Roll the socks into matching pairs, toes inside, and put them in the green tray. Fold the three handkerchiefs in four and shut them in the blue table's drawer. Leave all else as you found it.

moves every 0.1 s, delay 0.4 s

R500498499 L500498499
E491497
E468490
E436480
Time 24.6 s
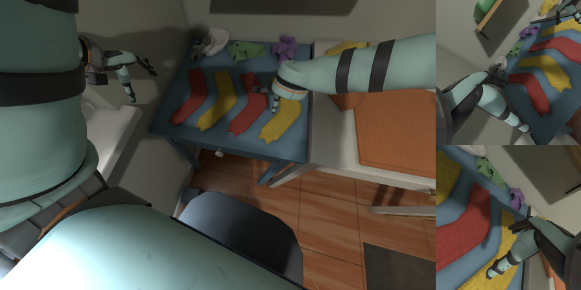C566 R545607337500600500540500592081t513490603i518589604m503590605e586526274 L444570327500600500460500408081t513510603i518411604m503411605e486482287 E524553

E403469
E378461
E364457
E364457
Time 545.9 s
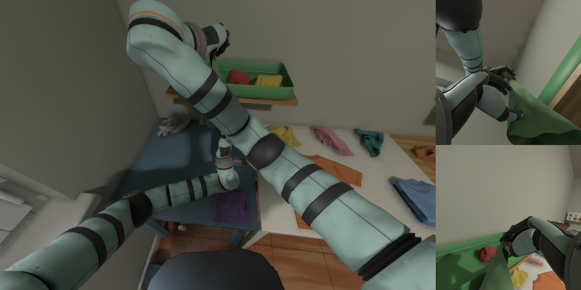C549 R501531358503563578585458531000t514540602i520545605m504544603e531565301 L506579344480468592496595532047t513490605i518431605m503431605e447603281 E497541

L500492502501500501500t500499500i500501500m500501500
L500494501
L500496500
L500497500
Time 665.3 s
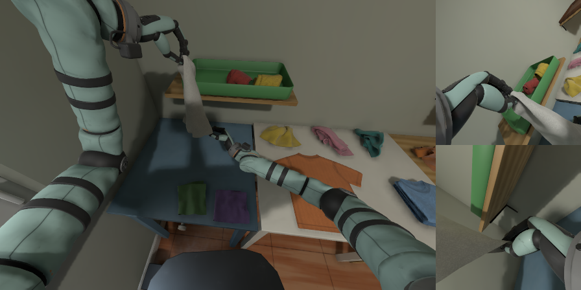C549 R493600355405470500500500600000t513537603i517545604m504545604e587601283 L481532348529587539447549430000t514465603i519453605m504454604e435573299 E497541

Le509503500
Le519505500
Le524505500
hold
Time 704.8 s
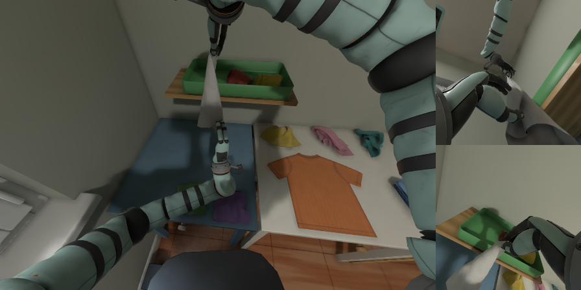C549 R501530354482595525525479595000t513539602i517546605m503544604e572518304 L505583343484471594496596529046t513490604i518432605m504431605e445610273 E497541

L499492503m500501500
L499490502501500500500
L499489501
L499489501
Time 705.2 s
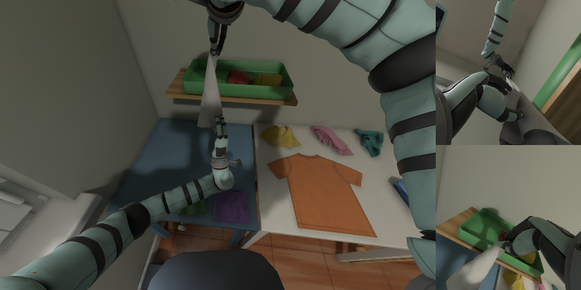C549 R501530354482595526525479595000t513539602i517546605m503544604e571518304 L504580346485467593495595532045t513489604i518432605m503432605e445608275 E497541

L499490501
L499491501
hold
hold
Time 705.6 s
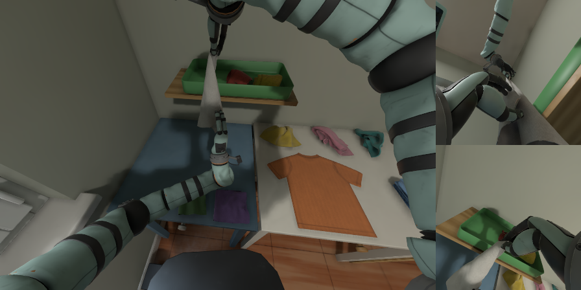C549 R501530354482595526525479595000t513539602i517546605m503544604e571518304 L504577347485466593495594533044t513489604i518432605m503432605e445607277 E497541

hold
hold
hold
hold
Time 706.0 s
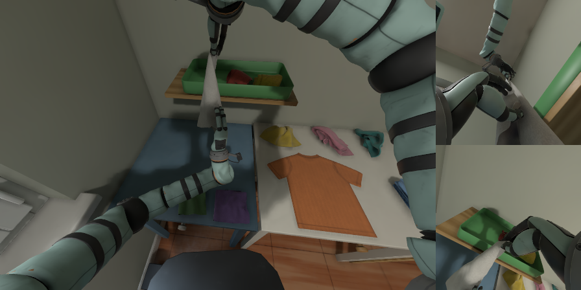C549 R501530354482595526525479595000t513539602i517546605m503544604e571518304 L504574348485466593495594533044t513489604i518432605m503433605e444606278 E497541

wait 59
Li500501500m500501500
hold
L500499500t500499500
L499500500t500493500i500504500m500502500
L499500499t500496500i500505500m500504500
L500500499t500495500i500504500m500502500
L500501500t500489498i500508498m500505499
L499501500t501482496i500512497m500507498
L499501500t501482495i500512497m500508498
L500501500i500509498m500507499
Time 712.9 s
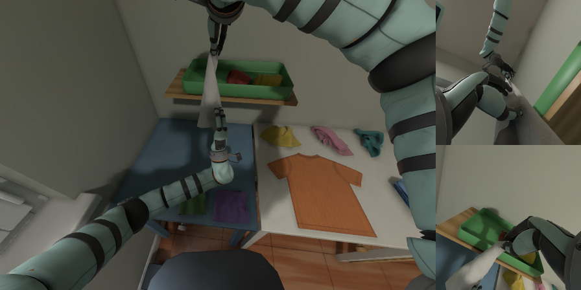C549 R501530354482595526525479595000t513539602i517546605m503544604e571518304 L504575348485466593495594533037t513485604i518435606m503435605e444606278 E497541

L500501499t500492498i500506499m500505500
L500500499i500505500m500505500
L499500500t500496500
L499501500t500496499i499504499m500504499
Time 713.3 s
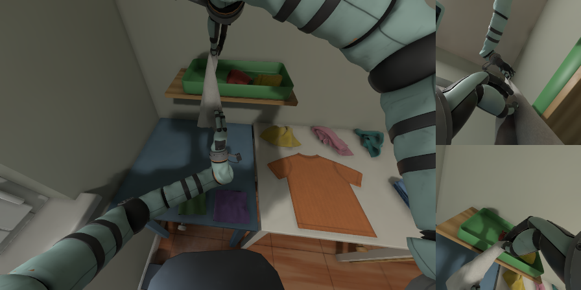C549 R501530354482595526525479595000t513539602i517546605m503544604e571518304 L504576348485466593495594533010t514468601i518448603m503443603e445606278 E497541

Lt501494499i499505499m500504500
L500501499i499506498m500504499
L500501499t501494498m500503500
L499501499t501493498i500508498m500503500
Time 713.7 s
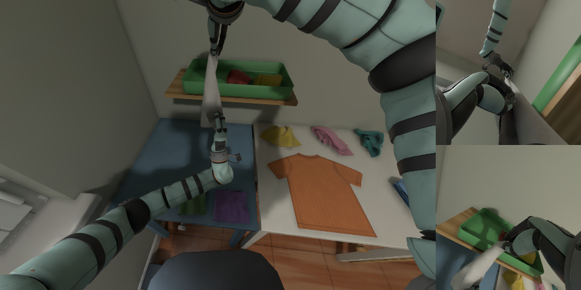C549 R501530354482595526525479595000t513539602i517546605m503545604e571518304 L504577349485466593495594533001t514463600i518452603m503448603e445606277 E497541

Lt501493497
L499500500t501492497m500503499
L500500500t501491497i500509497m500503500
hold
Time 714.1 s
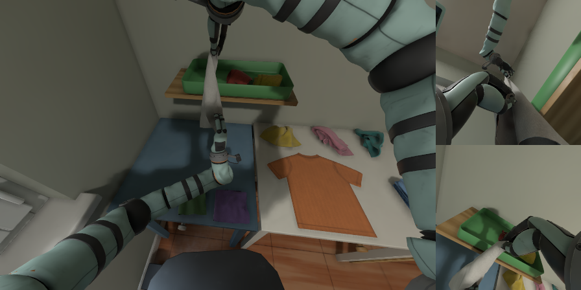C549 R501530354482595526525479595000t513539602i517546605m503545604e571518304 L504578349485466593495594533000t513462601i517452603m503452603e445607277 E497541

hold
Lt501490496i499510496m501503499
Lm501504499
hold
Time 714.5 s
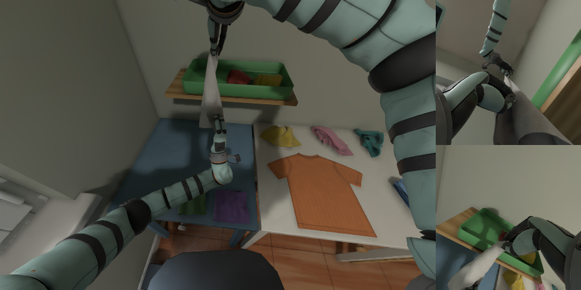C549 R501530354482595526525479595000t513539602i517546605m503545604e571518304 L504579349485466593495594533000t513462601i518454604m503454603e446607277 E497541

hold
Lt501489495i499510496m500504498
hold
hold
Li499511496
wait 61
Le504505494
Le510512485
Le514515480
Le517514478
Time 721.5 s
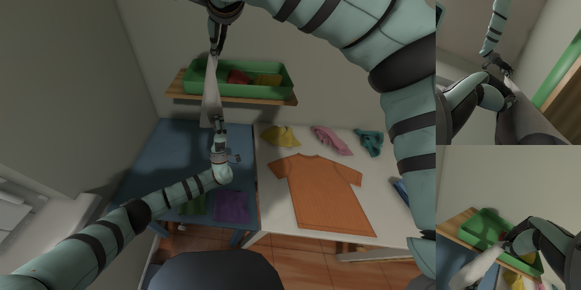C549 R501530354482595526525479595000t513539602i517546605m503545604e571518304 L504579349485466593495594533000t513462602i517454605m504455604e446607277 E497541

Le519512478
Le520509480
Le514505487
hold
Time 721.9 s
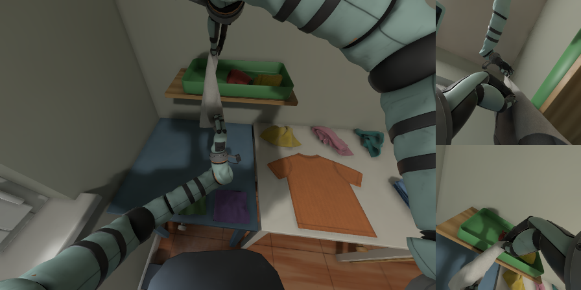C549 R501530354482595525525479595000t513539602i517546605m503545604e571518304 L504579349485466593495594533000t513462602i517454605m504455604e449611271 E497541

L499499499
hold
hold
hold
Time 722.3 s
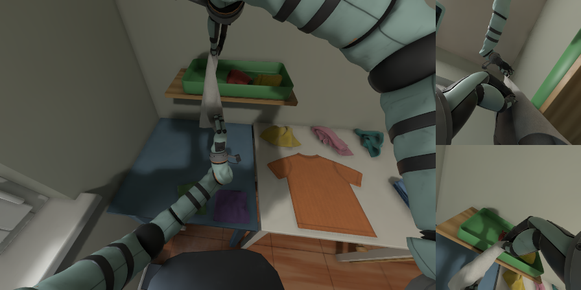C549 R501530354482595526525479595000t513539602i517546605m503545604e571518304 L504579349485466593495594533000t513462602i517454605m504455604e457615263 E497541

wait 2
R501499499 L498498497499500500500
R502499498 L497498496497500500500
R504500496500499500500 L496497494494500499500e491504496
R506501495 L495497492492500498500e487505496
R508501495 L493498490490500498500e487506492
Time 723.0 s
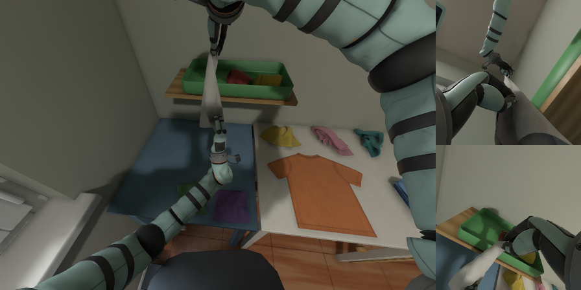C549 R501530354482595526525479595000t513539602i517546605m503545604e571518304 L503579349485466593495594533000t513462602i517454605m504455604e457615263 E497541

R510502495500499500500 L492497489488500498500e490508486
R510503495 L492496489486500498500e493508484
R511503494500499500500 L491497489485500498500e493507486
R511503494 L491497489486500497500e493505489
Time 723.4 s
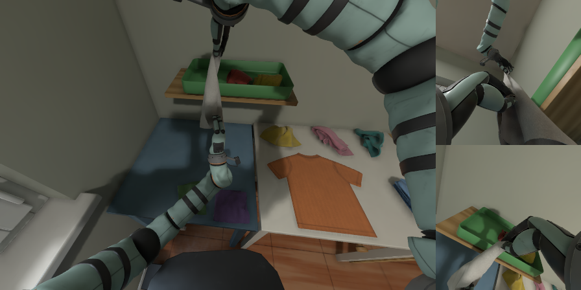C549 R503530353482595525524479595000t513539602i517546605m503545604e575518303 L502579347485477596497597523000t513462602i517454605m504455604e451618259 E497541

R511504494 L491496490486500497500e495504491
R510504494500499500500 L491496492487500498500e496502494
R509504495 L492497493488500498500e496501497
R509505495 L493498494488500498500e496500500
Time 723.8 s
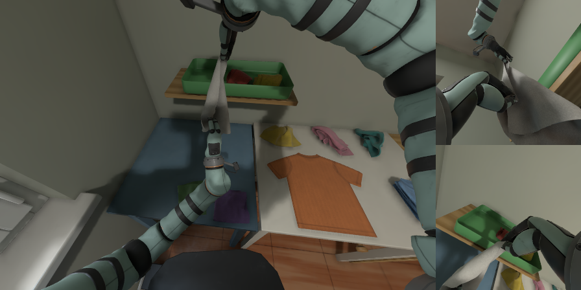C549 R508532351481595525523479595000t513539602i517546605m503545604e581520303 L498579343484499599500600501000t513462602i517454605m504455604e448621253 E497541

R508506494 L493498495488501498500e495500502
R508507493500499499500 L493498495489502498500e493499504
R507509493 L492499496489502498500e492498505
R507509493500500499500 L492500496489502498500e492498505
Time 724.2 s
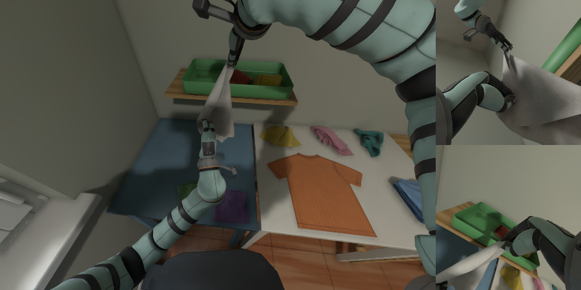C549 R512535350481595525522479595000t513539602i517546605m503545604e586522302 L494579340485519597504598481000t513462602i516454605m504455604e446622251 E497541

R507510493 L492500497489503498500e491497506
R507511493500500499500 L493500497489503497500e491497508
R507511493 L493500498489503497500e492496509
R507512493500499499500 L493500499489503498500e494496509
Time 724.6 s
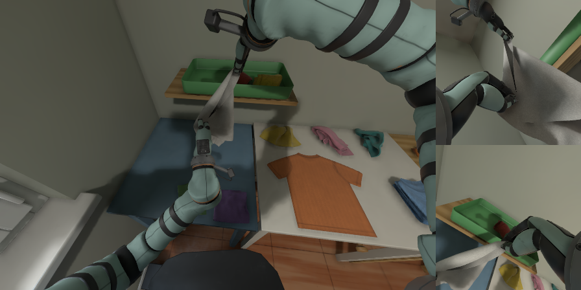C549 R516539347481595526521478595000t513539602i517546605m503545604e591524300 L491580338489536593506593464000t513462602i516454605m504455604e442622253 E497541

R508512493 L493499499489503498500e495495510
R508513494500500499500 L494498499489503497500e496495511
R508514494 L494499500489502497500e498494512
R507515494501500499500 L495499500489502498500e499494512
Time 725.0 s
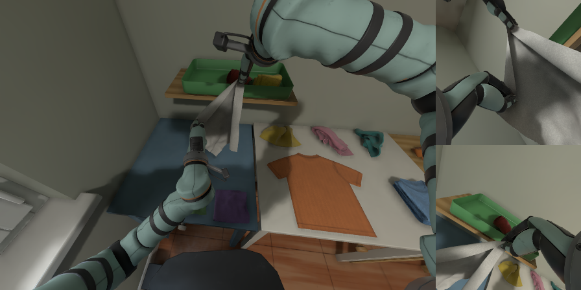C549 R519545345482595526520478595000t513539602i517546605m503545604e595527299 L488581337495552586507586449000t513462602i516454605m504455604e439620256 E497541

R507516494 L495499500489502498500e499494512
R508516494 L495499501489502497500e500493512
R508517494500499499500 L495498501489502497500e501493512
R507518494 L495498500489502498500e501492513
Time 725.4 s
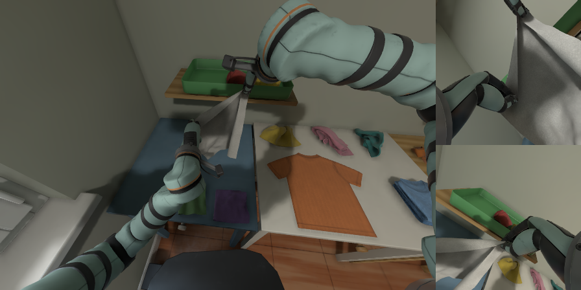C549 R523552342483595526520477595000t513539602i517546605m503545604e599530298 L486582337501565576507576435000t513461602i516454605m504455604e437618261 E497541

R506518494 L495498500489502497500e501492513
R504519495 L495498501488502497500e502492513
R503520495 L495498502488503497500e502491513
R503522494500499500500 L496497504487503497500e503490514
